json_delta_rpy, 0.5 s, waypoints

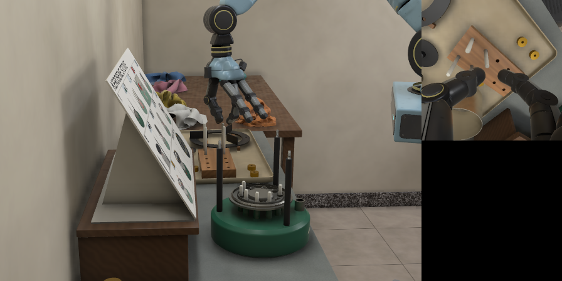R 640 1 951, -6 4 -100, -86 51 8, 18, tips 0 -22 176, 30 125 157, 0 19 178, -30 124 157. Base. Camera 241 1598 1369, 25 -92 -29, -96 -27 0

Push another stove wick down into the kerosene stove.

{"arm": {"position": {"x": 1.4, "y": -6.8, "z": -1.8}, "rotation": {"roll": -0.4, "pitch": -0.3, "yaw": 0.1}, "grip": 0.11, "thumb": {"thumb_x": 0.0, "thumb_y": 0.5, "thumb_z": 0.0}, "index": {"index_x": 0.0, "index_y": -0.1, "index_z": 0.1}, "middle": {"middle_x": 0.0, "middle_y": -0.3, "middle_z": -0.7}, "ring": {"ring_x": 0.0, "ring_y": -0.3, "ring_z": 0.3}}, "base": {"forward": 0.2, "left": 0.0, "turn_left": -0.1}}
